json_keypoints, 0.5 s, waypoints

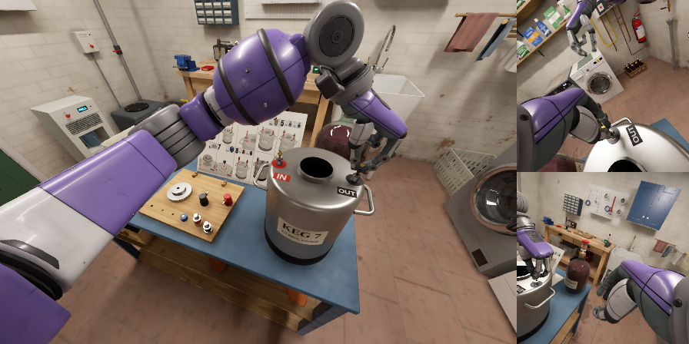R 435 -314 392, 17 32 -93, 97 10 21, 20, tips 15 29 125, 24 64 125, 6 64 125, -10 40 66. L 484 -82 305, 0 -3 -100, -8 100 -3, 2, tips 15 -39 125, 24 -54 125, 6 -58 126, -11 -43 56. Base. Head 18 43. Camera 177 26 521, 70 23 -68, 32 -95 0
{"right": {"points": [414.7, -352.7, 503.7, 416.0, -316.3, 387.6, 454.9, -312.3, 396.2], "thumb": [15.4, 29.2, 124.6], "index": [23.7, 64.3, 125.2], "middle": [6.0, 64.3, 125.4], "ring": [-9.9, 40.3, 65.7]}, "left": {"points": [483.8, -78.4, 424.8, 483.5, -71.5, 304.5, 485.2, -93.2, 305.2], "thumb": [15.5, -39.2, 125.0], "index": [23.7, -54.0, 125.0], "middle": [6.1, -58.1, 125.6], "ring": [-10.7, -42.7, 55.6]}, "base": [0.0, 0.0, 0.000], "head": [0.322, 0.743]}

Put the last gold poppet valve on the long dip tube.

{"right": {"points": [414.7, -352.6, 503.7, 416.0, -316.2, 387.6, 454.8, -312.3, 396.2], "thumb": [15.4, 29.0, 124.6], "index": [23.5, 64.7, 125.5], "middle": [6.0, 64.2, 125.4], "ring": [-9.9, 40.3, 65.8]}, "left": {"points": [484.1, -78.4, 417.5, 483.9, -72.2, 297.2, 485.5, -92.2, 297.8], "thumb": [14.7, -49.4, 121.6], "index": [22.9, -50.9, 123.8], "middle": [5.6, -51.8, 122.9], "ring": [-10.3, -42.3, 55.9]}, "base": [0.1, 0.0, 0.000]}
